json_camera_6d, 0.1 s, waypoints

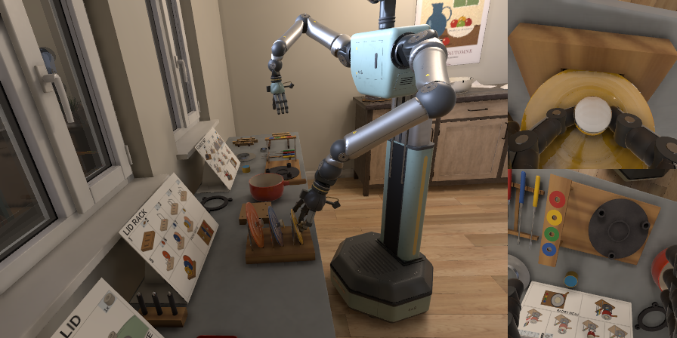R 138 -337 1613, 11 92 37, 24 34 -91, 126, tips 0 -75 145, 23 74 147, 0 74 147, -23 74 147. L 171 202 1037, -35 87 35, -1 37 -93, 14, tips 0 19 144, 23 -86 142, 0 -13 146, -23 -78 145. Base. Camera 686, -11 -92 -37
{"right": {"position": [0.138, -0.337, 1.613], "rotation": [0.964, -0.188, 0.186, 0.242, 0.341, -0.908], "gripper": 0.126, "thumb": [0.000, -0.075, 0.145], "index": [0.023, 0.074, 0.147], "middle": [0.000, 0.074, 0.147], "ring": [-0.023, 0.074, 0.147]}, "left": {"position": [0.171, 0.202, 1.037], "rotation": [0.936, 0.328, 0.123, -0.008, 0.370, -0.929], "gripper": 0.014, "thumb": [0.000, 0.019, 0.144], "index": [0.023, -0.086, 0.142], "middle": [0.000, -0.013, 0.146], "ring": [-0.023, -0.078, 0.145]}, "base": [0.000, 0.000, 0.000]}

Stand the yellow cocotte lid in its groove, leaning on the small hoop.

{"right": {"position": [0.137, -0.337, 1.613], "rotation": [0.964, -0.187, 0.187, 0.242, 0.341, -0.908], "gripper": 0.126, "thumb": [0.000, -0.075, 0.145], "index": [0.023, 0.074, 0.147], "middle": [0.000, 0.074, 0.147], "ring": [-0.023, 0.074, 0.147]}, "left": {"position": [0.171, 0.203, 1.037], "rotation": [0.937, 0.328, 0.123, -0.008, 0.370, -0.929], "gripper": 0.016, "thumb": [0.000, 0.020, 0.144], "index": [0.023, -0.086, 0.142], "middle": [0.000, -0.014, 0.146], "ring": [-0.023, -0.078, 0.145]}, "base": [0.000, 0.000, 0.000]}
